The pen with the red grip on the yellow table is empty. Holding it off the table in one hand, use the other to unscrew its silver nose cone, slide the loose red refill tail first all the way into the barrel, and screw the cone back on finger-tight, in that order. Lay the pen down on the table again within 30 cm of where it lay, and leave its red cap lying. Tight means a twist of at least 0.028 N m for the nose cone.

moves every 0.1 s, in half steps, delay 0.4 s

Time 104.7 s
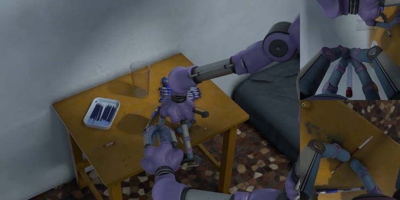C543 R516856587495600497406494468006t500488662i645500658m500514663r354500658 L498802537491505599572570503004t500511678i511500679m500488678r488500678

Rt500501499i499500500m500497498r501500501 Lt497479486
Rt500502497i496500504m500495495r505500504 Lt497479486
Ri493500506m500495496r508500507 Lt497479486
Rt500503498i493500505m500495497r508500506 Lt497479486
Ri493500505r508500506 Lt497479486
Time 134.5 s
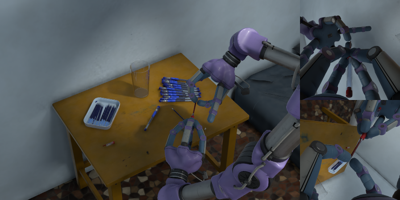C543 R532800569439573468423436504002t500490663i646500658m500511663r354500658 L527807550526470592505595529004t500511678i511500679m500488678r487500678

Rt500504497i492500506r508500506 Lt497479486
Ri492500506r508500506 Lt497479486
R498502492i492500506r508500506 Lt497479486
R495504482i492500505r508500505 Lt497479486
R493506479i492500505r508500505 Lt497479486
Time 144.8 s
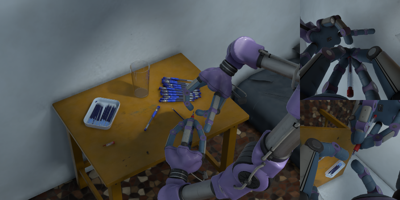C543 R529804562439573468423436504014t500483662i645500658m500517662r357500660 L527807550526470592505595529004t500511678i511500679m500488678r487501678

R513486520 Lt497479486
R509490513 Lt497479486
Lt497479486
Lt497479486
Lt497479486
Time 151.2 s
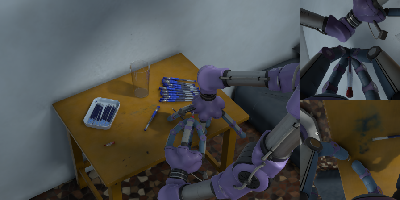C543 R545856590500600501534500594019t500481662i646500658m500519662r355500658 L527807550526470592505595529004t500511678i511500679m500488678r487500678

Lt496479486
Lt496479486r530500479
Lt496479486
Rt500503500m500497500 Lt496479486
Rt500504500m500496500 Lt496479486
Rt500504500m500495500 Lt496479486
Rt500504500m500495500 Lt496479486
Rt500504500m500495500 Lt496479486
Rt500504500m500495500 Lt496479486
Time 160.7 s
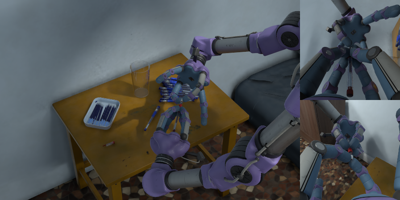C543 R520798569467516407431563536002t500489662i621500675m500510662r379500674 L517800558528475593566575500004t500511678i511500679m500488678r488500678

R498502496 Lt496479485
Lt496479486
R500500496 Lt496479486i470500478r530501479
R498500496 Lt496479486
Lt496479486
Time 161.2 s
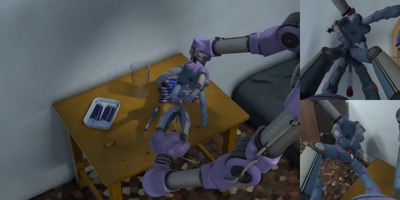C543 R520799568467516407431563536002t500489662i621500675m500510662r379500674 L517800558528475593566575500004t500511678i511500679m500488678r488500678

Lt496479486
Lt496479486
Lt496479486
Rt500501499m500499499 Lt496479486
Rt500499500m500501500 Lt496479486
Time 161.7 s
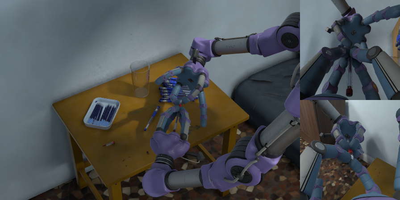C543 R519799567467516407431563536002t500489662i621500675m500511662r379500674 L517800558528475593566575500004t500511678i511500679m500488678r488500678

Rt500497500m500503500 Lt496479486
Rt500495500m500505500 Lt496479486
Rt500495500m500505500 Lt496479486
Rt500497500i506500497r494500497 Lt496479486
Ri515500491m500502501r486500492 Lt496479486
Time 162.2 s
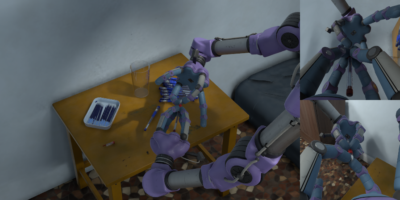C543 R519799567467516407431563536002t500489662i621500675m500511662r379500674 L517800558528475593566575500004t500511678i511500679m500488678r488500678

Rt500499501i516500490r484500490 Lt496479486
R500498500504498498500i513500491r484500489 Lt496479486
R499496503507494496500i509500493m500501500r488500491 Lt496479486
R497496504509492495500i506500495r492500493 Lt496479486
R496494505509492495500i505500495r496500496 Lt496479486
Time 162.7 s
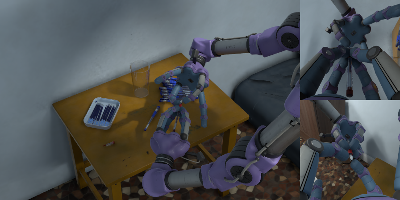C543 R519799567467516407431563536013t500483662i631500670m500516663r370500670 L517800558528475593566575500004t500511678i511500679m500488678r488500678

Ri504500496 Lt496479486
R498498501502498499500i504500496r498500499 Lt496479486
Ri503500497 Lt496479486
Lt496479486
R500500500501498502500 Lt496479486
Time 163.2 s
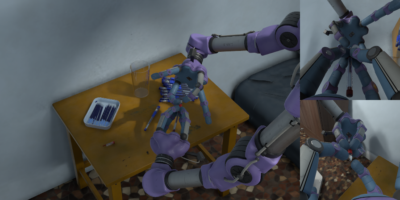C543 R519798568472523407431563536015t500483663i642500661m500517663r356500659 L517800558528475593566575500004t500511678i511500679m500488678r488500678

R500500500509492529500i503500497 Lt496479486i470501478
R500500500519484563500i503500497 Lt496479486
R502500499526480584500i503500497 Lt496479486
R500500500527478590500i504500497 Lt496479486
R500502500527476590500 Lt496479486
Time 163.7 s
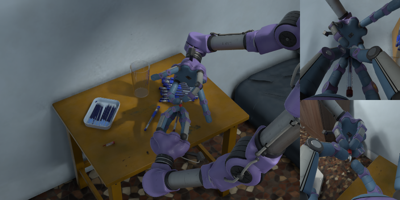C543 R519798568473524407431563536015t500483663i640500663m500517663r354500658 L517800558528475593566575500004t500511678i511500679m500488678r488500678

R498500501527476590500 Lt496479486
R500500500528476592500i505500496 Lt496479486
R500500500528478592500i505500496 Lt496479486
R500500500527478590500i504500496 Lt496479486
R500500500527476590500 Lt496479486
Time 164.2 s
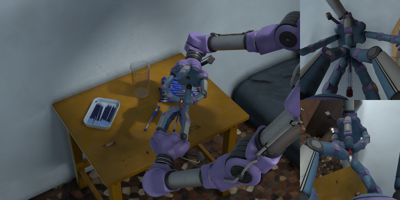C543 R519798568473524407404484524015t500483663i640500663m500517663r354500658 L517800558528475593566575500004t500511678i511500679m500488678r488500678

R500500500527476590500i503500497 Lt496479486
R500500500528478592500 Lt496479486
R500500500528478592500 Lt496479486
R500500500527478590500 Lt496479486
R498500501527476590500 Lt496479486
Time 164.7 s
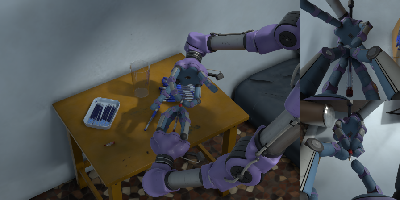C543 R519798568473524407441419496015t500483663i643500660m500517663r354500658 L517800558528475593566575500004t500511678i511500679m500488678r488500678

R500500500527476590500 Lt496479486
R500500500528478592500 Lt496479486
R500500500528478592500 Lt496479486
R500500500527478590500 Lt496479486
R498500501527478590500 Lt496479486
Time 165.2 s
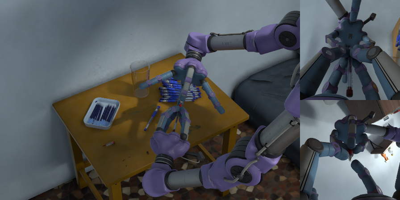C543 R519798568473523406533411468015t500483663i644500660m500517663r354500658 L517800558528475593566575500004t500511678i511500679m500488678r488500678

R500502500525480582500 Lt496479486
R500500500521482571500 Lt496479486
R500500500512488543500 Lt496479486
R500500500 Lt496479486
Lt496479486
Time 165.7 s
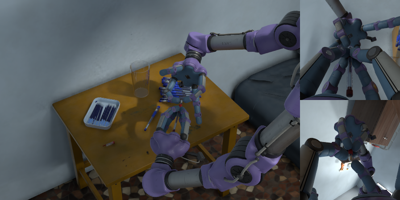C543 R519798568473524407591476467015t500483663i644500660m500517663r354500658 L517800558528475593566575500004t500511678i511500679m500488678r488500678

Lt496479486i469501477
Lt496479486
Lt496479486
R502498499t500505500i502500498m500495500 Lt496479486
Lt496479486
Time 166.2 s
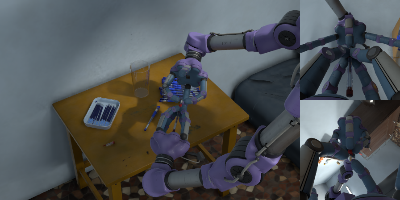C543 R519798568473523407596503473015t500483663i644500660m500517663r354500658 L517800558528475593566575500004t500511678i511500679m500488678r488500678

Rt500505500m500495500 Lt496479486
Rt500505500m500495500 Lt496479486
Rt500505500m500495500 Lt496479486
Rt500500499m500499499 Lt496479486
Rt500501497i502500498m500496496r501500501 Lt496479486
Rt500503496i498500501m500493494r505500504 Lt496479486
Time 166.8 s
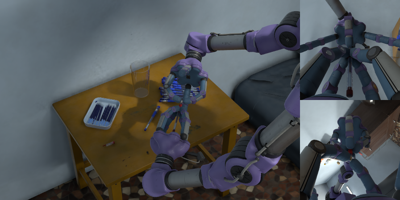C543 R519798568473523407596503473004t500489663i643500661m500512663r354500658 L517800558528475593566575500004t500511678i511500679m500488678r488500678

R500500500499500498500t500505496i494500505m500493494r508500507 Lt496479486
R500500500494506481500i493500506m500493495r508500506 Lt496479486
R500500500489512458500t500504497i494500504r508500506 Lt496479486
R500502500482516434500i495500503r508500506 Lt496479486
R498500501476520419500i496500503r508500505 Lt496479486
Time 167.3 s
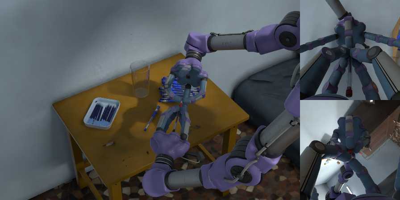C543 R519798568473523407596503473002t500489662i639500664m500511662r357500660 L517800558528475593566575500004t500511678i511500679m500488678r488500678

R498500501474522412500i493500504r508500505 Lt496479486
R502500499472524408500r508500505 Lt496479486
R500500500472524408500i497500502r508500505 Lt496479486
R500500500472522408500i496500502r507500504 Lt496479486
R499500498473522410500 Lt496479486
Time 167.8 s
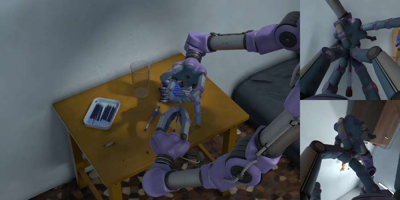C543 R519798568473524407574443464002t500489662i629500671m500510662r371500670 L517800558528476593566575500004t500511678i511500679m500488678r487500678

R499500498473524410500i498500501 Lt496479486
R502500499472524408500i498500501r502500501 Lt496479486
R500500500472522408500 Lt496479486
R500500500473522410500 Lt496479486
R499500498473522410500 Lt496479486
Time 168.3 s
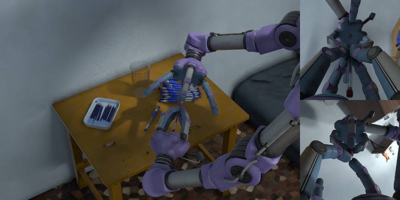C543 R519798568473524407496403476002t500489662i622500675m500510662r380500675 L517800558528475593566575500004t500511678i511500679m500488678r488500678

R499500498472524408500 Lt496479486
R499498498472524408500 Lt496479486
R502500499473524410500i498500500r501500500 Lt496479486
R500500500473522410500 Lt496479486
R500500500472522408500i498500501r501500500 Lt496479486
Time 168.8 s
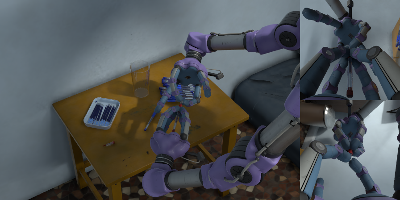C543 R519798568473524407421439507002t500489662i621500675m500510662r381500676 L517800558528475593566575500004t500511678i511500679m500488678r487500678

R499498498472524408500i497500501r503500501 Lt496479486
R499500498473524410500 Lt496479486
R500500500473524410500 Lt496479486
R500500500472524408500 Lt496478485i467500475m500529479r531500477
R500500500472524408500 Lt496479486i469500477m500527481r530500479
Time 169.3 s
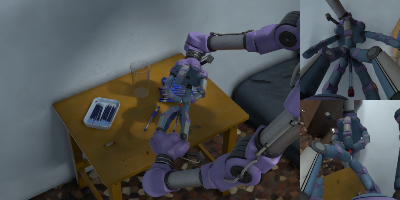C543 R519798568473524407406514530002t500489662i619500676m500510662r382500676 L517800558528475593566575500004t500511678i511500679m500488678r487500678

R500500500473522410500 Lt496479486
R499498498473522410500 Lt496480486
R499500498473524410500 Lt496480486i469501477
R500500500472524408500 Lt496479486i468501476m500528480r531500478
R500500500472524408500 Lt496475483i464501471m500533475r535500473
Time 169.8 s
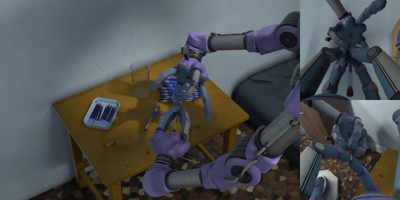C543 R519798568473524407458584534002t500489662i616500677m500510662r384500677 L517800558528475593566575500004t500511678i511500679m500488678r487500678

R500500500473524410500 Lt496479486i469501477m500527481r530500479
R500500500473524410500 Lt496480486
R500500500473522410500 Lt496480486
R499500498477520421500 Lt496479486
R499500498487512455500 Lt496479486
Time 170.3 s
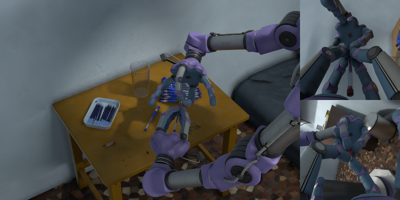C543 R519798568473524407543590511002t500489662i616500677m500510662r384500677 L517800558528475593566575500003t500511678i511500679m500488678r488500678

Lt496479486i468500476m500528480r531501478
Rt500504498m500494496 Lt496480486i469500477m500527481r530501479
Rt500502499m500496498r499500500 Lt496480486
Rt500501499i501500500m500498498r499500499 Lt496479486
Rt500500499m500499500r500500499 Lt496479486r530500479
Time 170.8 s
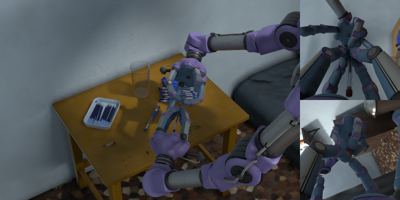C543 R519798568473524407587547487002t500489662i616500677m500510662r384500677 L517800558528475593566575500004t500511678i511500679m500488678r487500678

Rt500498500i499500500m500501500r501500500 Lt496480486
Rt500496500i499500500m500504500 Lt496480486i469501477
Rt500495500m500505500 Lt496480487
Rt500497500 Lt496480487
Ri507500497r493500497 Lt496480487
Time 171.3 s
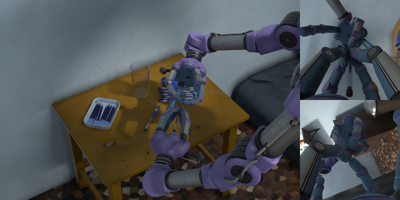C543 R519798568473524407587548487002t500489662i617500677m500511663r384500676 L517800558528475593566575500004t500511678i511500679m500488678r487500678

Rt500499500i519500490m500502500r481500490 Lt496479486
R500500500504498511500i520500489r480500489 Lt496479486
R500500500513488545500i519500488r481500488 Lt496479486
R501500502524480576500i513500490r487500490 Lt496479486
R498498501527478590500i509500493r491500493 Lt496479486
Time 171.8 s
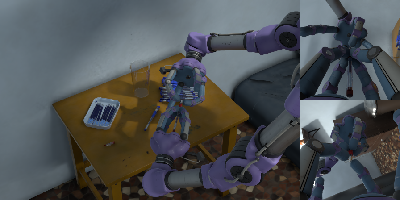C543 R519798568473524407587548487012t500484662i619500675m500516663r381500675 L517800558528475593566575500004t500511678i511500679m500488678r487500678

R500500500527476590500i504500496r495500495 Lt496479486
R500500500527476590500i505500496r497500497 Lt496480487
R500500500528476592500i505500496 Lt496480487
R502502499526476593500 Lt496479486
R500500500525476591500i501500499 Lt496479486
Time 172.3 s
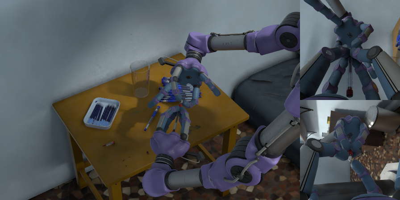C543 R519798568473524407548587508014t500483662i642500661m500517663r356500660 L517800558528475593566575500004t500511678i511500679m500488678r487500678

R498500501527478590500i501500499 Lt496479486
R500500500527478590500 Lt496479487
R500500500527476590500 Lt496479487
R500500500528476592500 Lt496479486
R500500500528478592500 Lt496479486
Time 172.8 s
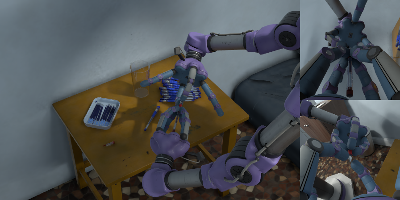C543 R519798568473523406463587532014t500483662i645500659m500517663r355500658 L517800558528475593566575500004t500511678i511500679m500488678r487500678

R500500500527478590500 Lt496479486
R500500500527476590500 Lt496479486
R500500500527476590500 Lt496479486
R500500500527476590500 Lt496479486
R500500500527478590500 Lt496479486
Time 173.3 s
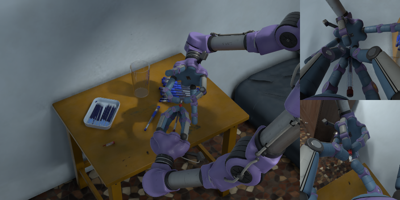C543 R519798568473524407407519532014t500483662i645500659m500517663r355500658 L517800558528475593566575500004t500511678i511500679m500488678r487500678

R500500500528478592500 Lt496479486
R500500500528478592500 Lt496479486
R498500501527476590500 Lt496479486
R500500500527476590500 Lt496479486
R500500500528478592500 Lt496479486
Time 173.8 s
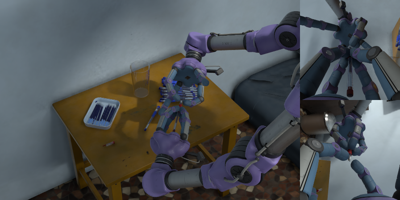C543 R519798568473524407429430503014t500483662i645500659m500517663r355500658 L517800558528475593566575500004t500511678i511500679m500488678r487500678

R502502499528478592500 Lt496479486
R500500500527478590500 Lt496479486
R498500501527476590500 Lt496479486
R500500500527476590500 Lt496479486
R500500500527478590500 Lt496479486
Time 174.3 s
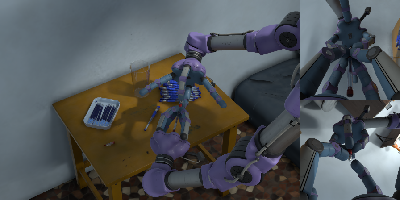C543 R519798568473523407508404474014t500483662i645500659m500517663r355500658 L517800558528475593566575500004t500511678i511500679m500488678r487500678

R500500500528478592500 Lt496479486
R500500500528478592500 Lt496479486r530501479
R500500500525480582500 Lt496479486
R500500500520484565500 Lt496479486
R498500501512488543500 Lt496479486
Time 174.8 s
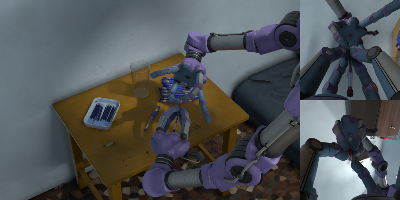C543 R519798568473524407581452465014t500483662i645500659m500517663r355500658 L517800558528475593566575500004t500511678i511500679m500488678r487500678

R498500501507494521500 Lt496479486
R500500500 Lt496479486
Lt496479486
Lt496479486
Lt496479486
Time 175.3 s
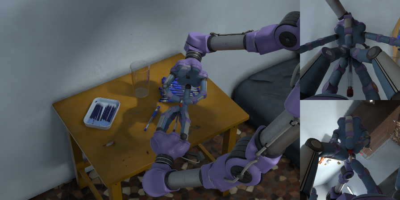C543 R519798568473524407596504473014t500483662i645500659m500517663r355500658 L517800558528475593566575500004t500511678i511500679m500488678r487501678

Lt496479486
Rt500504500m500495500 Lt496479486
Lt496479486
Rt500504500 Lt496479486
Rt500504501m500495500 Lt496479486
Rt500504501m500495500 Lt496479486i470500478
Rt500502500m501500500 Lt496479486
